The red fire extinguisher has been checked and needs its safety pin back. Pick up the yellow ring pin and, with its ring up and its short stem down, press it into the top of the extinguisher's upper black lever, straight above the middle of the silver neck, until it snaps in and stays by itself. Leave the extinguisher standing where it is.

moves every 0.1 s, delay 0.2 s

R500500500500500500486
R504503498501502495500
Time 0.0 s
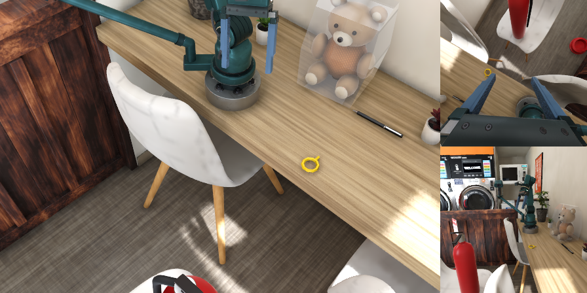C552 R513656422498591460406512532080

R512508496501506488500
R521515492503510479500
R528521490505515471500
R532525487508519466500
R534528485511522464500
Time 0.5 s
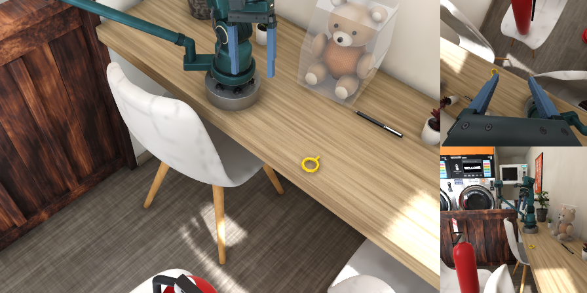C552 R518660421509592462411525539066

R534531483515524465500
R533535483519524466500
R532539483523525468500
R531542484526525469500
R531546485529525471500
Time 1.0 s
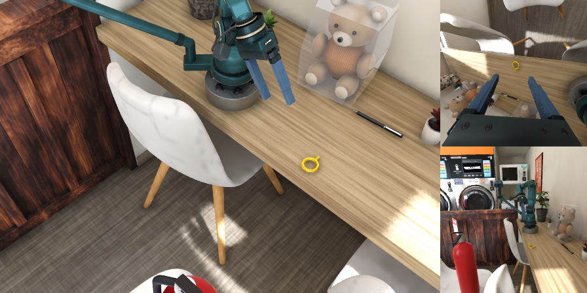C552 R532673414543586471449549571066

R530549486531525472500
R527550488531523475500
R524548490530522479500
R520542493525519483500
R516534496520515487500
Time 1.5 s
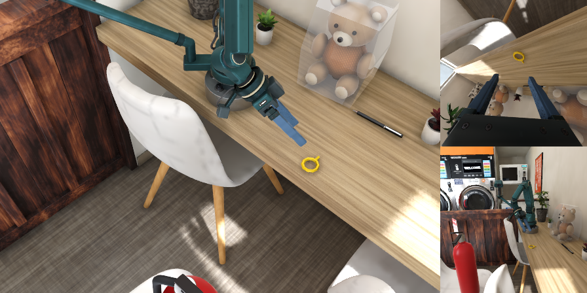C552 R544693408568572485496524597066

R510523498513510492500
R505513499
R502505500503502499500
hold
hold
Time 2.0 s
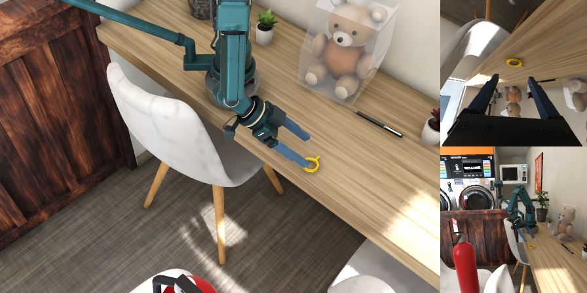C552 R549704406576564488515501599066

hold
R504508499
R507516499500499500500
R510523499
R510524499
R508522499
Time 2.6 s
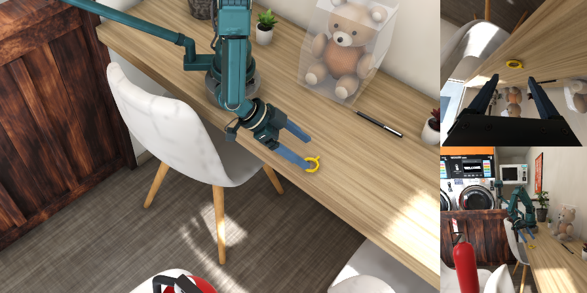C552 R550706406576565489515500599066

R506517499
R504510500
R502505500
hold
R500501500500500500460
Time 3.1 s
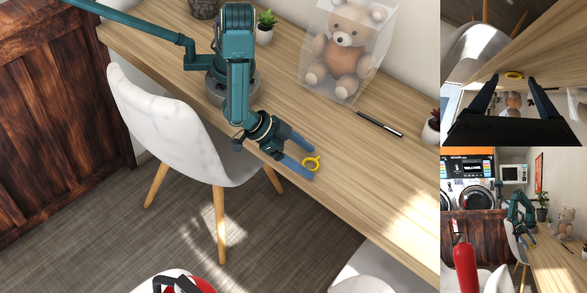C552 R553714406576565489514500599066

R500500500500500500460
R500500500500500500460
R500500500500500500490
R500500500500500500490
R500500500500500500490
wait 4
R495488492493498500500
R490476482486496500500
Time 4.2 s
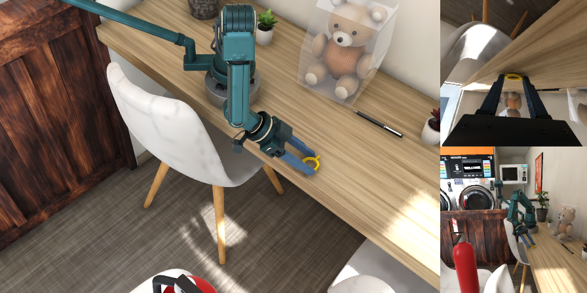C552 R553715406576565489514500599041

R482465468478495501500
R476462458474496503500
R470462450473498505500
R466464447473500507500
R463466445474502508500
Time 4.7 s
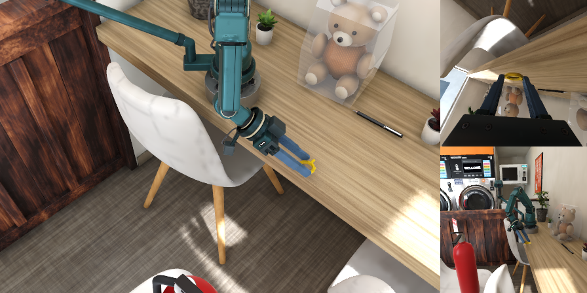C552 R547704395575562478509524597041

R462467445475502510500
R461468445476503511500
R460469445477503512500
R459469446478503513500
R458470446478503515500
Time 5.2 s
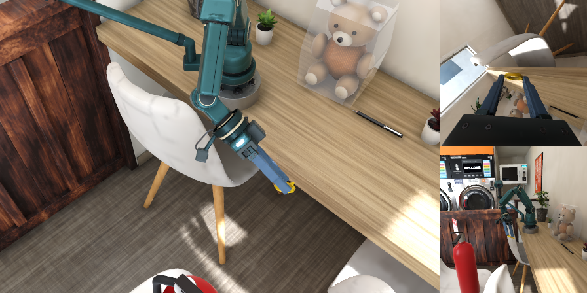C552 R532690373567559455504558582041

R457470446479503517500
R456470446480503518500
R455471446480503520500
R454473446481504522500
R453474447481505523500
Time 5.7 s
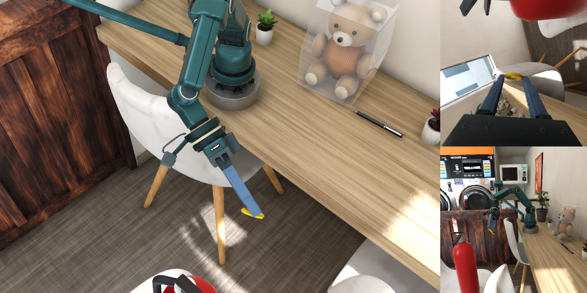C552 R514677350552556436490579561041

R453476447481506525500
R454480450482507525500
R457483454483507524500
R464488462486507521500
R472491470489506517500
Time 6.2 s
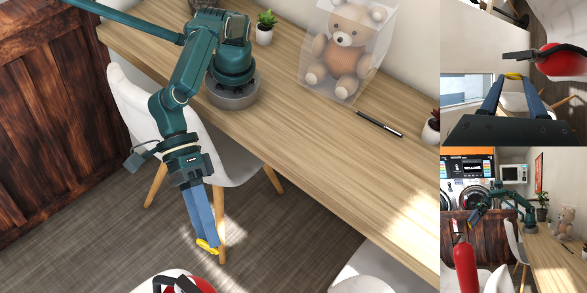C552 R496668331531552420467584543041

R483496481493504511500
hold
hold
hold
R500500500
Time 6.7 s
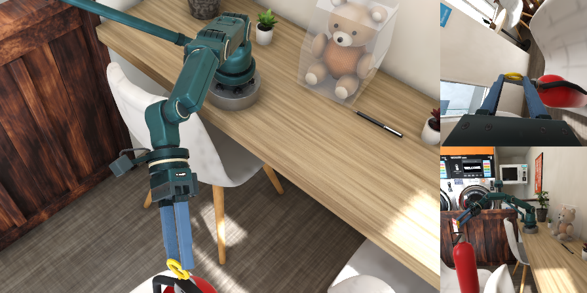C552 R485665320514545412451581533041

hold
R500500500
hold
R501502500
R503505501
R505507502501500501500
R504508502
R503509501
R501510500
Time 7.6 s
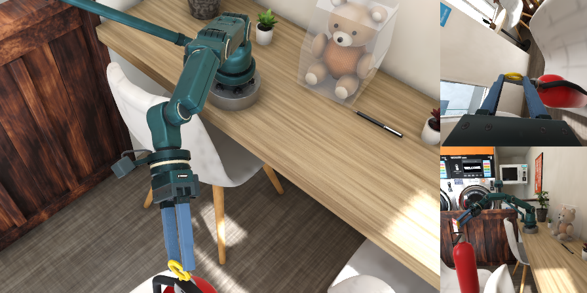C552 R486666320513545412451580534041

R501511500
R500512500501500499500
R500513501502500499500
R500516501504500500500
R500518501
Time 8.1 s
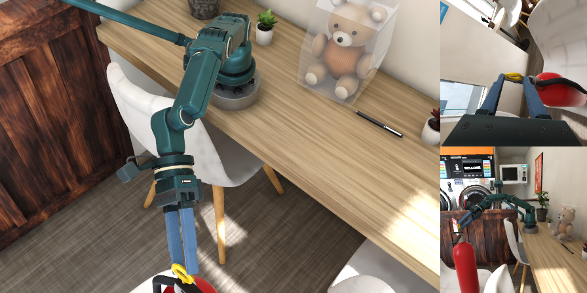C552 R486669320513545412451580534041

hold
R501517502
hold
hold
hold
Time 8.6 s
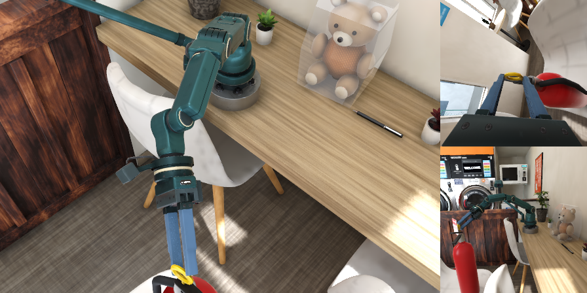C552 R486670320513545411451581533041

R501508501504499500500
R500500500502499500500
R500498500501500500500
hold
hold
hold
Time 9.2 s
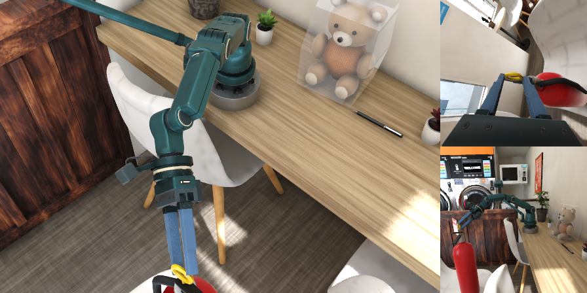C552 R486670320514545412451580534041

hold
R500499500
R500500500500500500513
R500501500
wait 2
R500498501
R498490509
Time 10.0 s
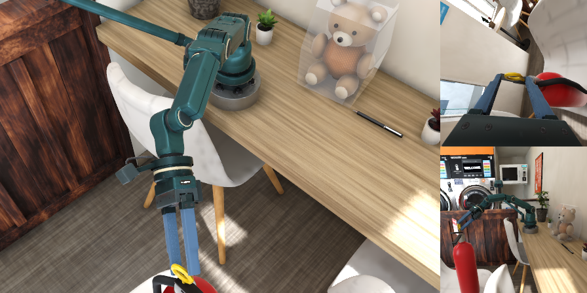C552 R486670320514545412451580534054

R497479518500500500526
R496466525
R496459527
R496459524
R497465520
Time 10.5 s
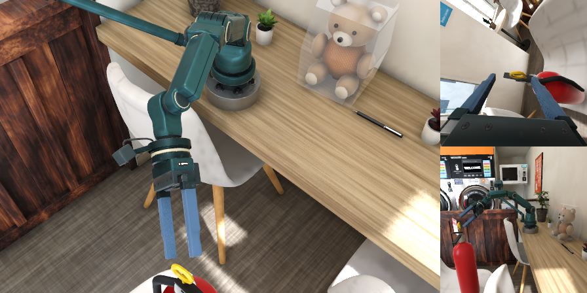C552 R486662325514545412451580534080

R498477512
R500488506
hold
hold
hold
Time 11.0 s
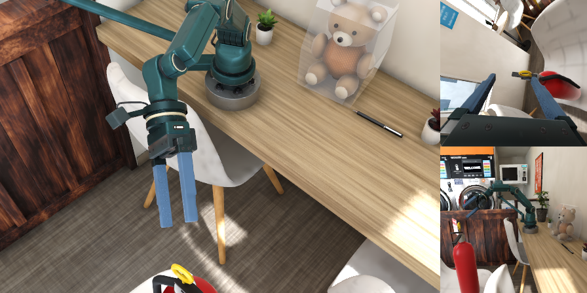C552 R485651332514545412451580534080

hold
hold
hold
hold
hold
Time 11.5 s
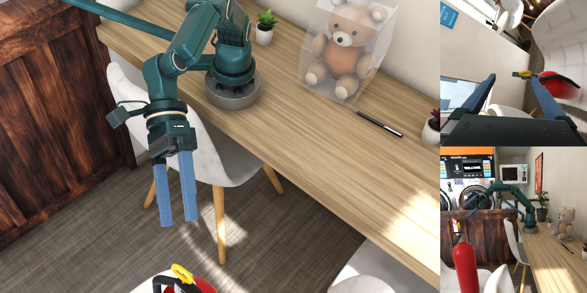C552 R485651332514545412451580534080

hold
hold
hold
hold
hold
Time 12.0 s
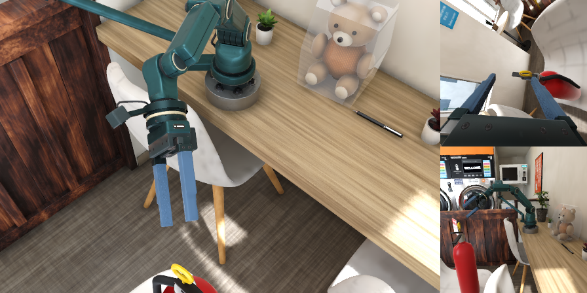C552 R485651332514545412451580534080

done
